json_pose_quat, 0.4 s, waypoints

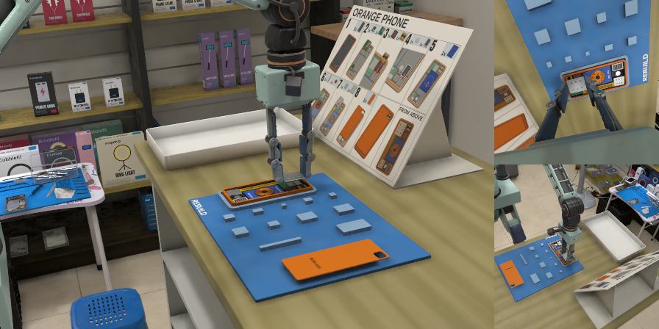R 585 160 52, 0 0 -100, -100 5 0, 39. Camera 150 -782 467, 33 87 -36, 93 -37 -7
{"arm": {"position": [0.585, 0.160, 0.052], "rotation": [0.001, 0.690, -0.724, 0.002], "gripper": 0.039}}

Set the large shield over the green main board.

{"arm": {"position": [0.589, 0.178, 0.046], "rotation": [-0.001, 0.690, -0.724, 0.001], "gripper": 0.037}}
